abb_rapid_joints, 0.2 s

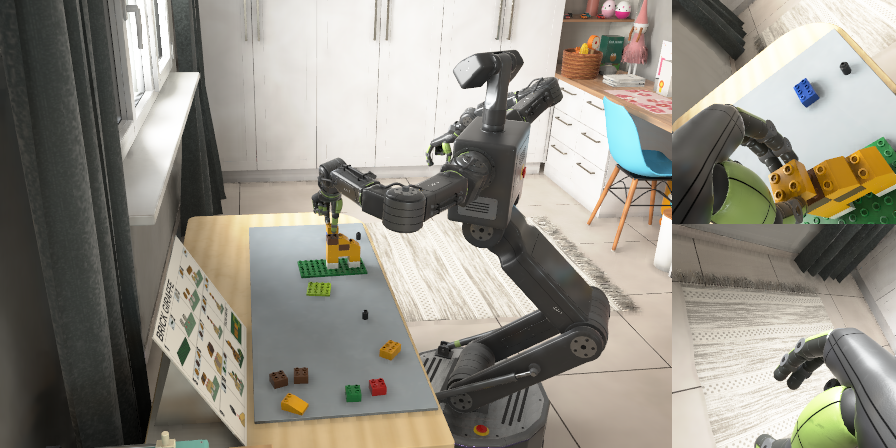R joints 52 119 -77 114 89 -27 17, 300 -556 91, 0 2 -100, 97 -24 0, 50, tips 15 14 124, 24 79 125, 6 79 126, -10 40 66, -21 39 60. L joints 107 80 -106 120 106 -55 -22, 393 264 145, -1 0 -100, -55 84 0, 26, tips 15 -27 124, 24 -67 125, 6 -68 125, -10 -43 56, -22 -42 51. Torso joints 303. Base. Camera -280 1856 911, 35 -84 -40, -92 -39 1
T_ROB_R: MoveAbsJ [51.7,119.0,-77.4,113.9,88.6,-27.2,16.6], vmax, fine, tool0;
T_ROB_R: g_MoveTo 49.6;
T_ROB_R: Set_thumb [15.2,14.4,123.9];
T_ROB_R: Set_index [23.7,78.7,125.3];
T_ROB_R: Set_middle [6.1,79.3,125.6];
T_ROB_R: Set_ring [-9.9,40.4,65.9];
T_ROB_R: Set_little [-20.9,39.0,59.7];
T_ROB_L: MoveAbsJ [107.4,80.4,-106.3,119.7,106.5,-54.7,-21.9], vmax, fine, tool0;
T_ROB_L: g_MoveTo 25.8;
T_ROB_L: Set_thumb [14.8,-26.6,123.8];
T_ROB_L: Set_index [23.7,-67.3,125.3];
T_ROB_L: Set_middle [5.8,-67.5,124.6];
T_ROB_L: Set_ring [-9.6,-42.7,55.9];
T_ROB_L: Set_little [-21.9,-41.5,50.8];
Set_torso [303.4];
Set_base [0.0,0.0,0.0];

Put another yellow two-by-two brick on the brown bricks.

T_ROB_R: g_MoveTo 49.2;
T_ROB_R: Set_thumb [15.4,14.5,123.9];
T_ROB_R: Set_index [23.6,78.9,125.3];
T_ROB_R: Set_ring [-10.0,40.5,66.1];
T_ROB_R: Set_little [-20.6,39.0,59.7];
T_ROB_L: MoveAbsJ [106.8,80.3,-106.6,119.6,106.3,-54.2,-22.3], vmax, fine, tool0;
T_ROB_L: g_MoveTo 10.4;
T_ROB_L: Set_thumb [17.7,-52.7,114.8];
T_ROB_L: Set_index [21.9,-53.1,121.1];
T_ROB_L: Set_middle [5.4,-55.6,119.8];
T_ROB_L: Set_ring [-9.7,-42.9,55.8];
T_ROB_L: Set_little [-21.4,-41.2,51.4];
Set_base [0.0,-0.1,0.0];
